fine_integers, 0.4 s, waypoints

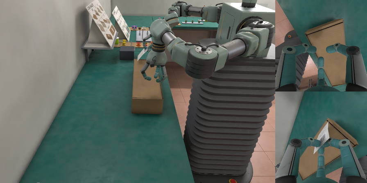R 505 -202 972, 63 9 -77, -77 -9 -63, 0, tips 0 -9 132, 5 3 132, -6 3 132. L 463 202 964, 6 1 -100, 97 23 6, 30, tips 0 23 133, 20 -11 133, -19 -12 132. Base. Camera 517 1128 1436, 2 -86 -50, -100 -4 2
50499,-20207,97157,-19098,16950,-5908,0,0,-906,13234,548,339,13188,-566,325,13231,46328,20221,96418,19265,24345,672,2956,0,2328,13268,1957,-1099,13286,-1941,-1162,13207,0,0,0

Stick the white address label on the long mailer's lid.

50679,-5189,98145,-19160,17632,-5910,0,0,70,12537,-591,-373,12229,676,-391,12174,51741,15851,95149,20825,22648,1017,2968,0,2311,13263,1987,-1132,13326,-1961,-1184,13222,4,8,1
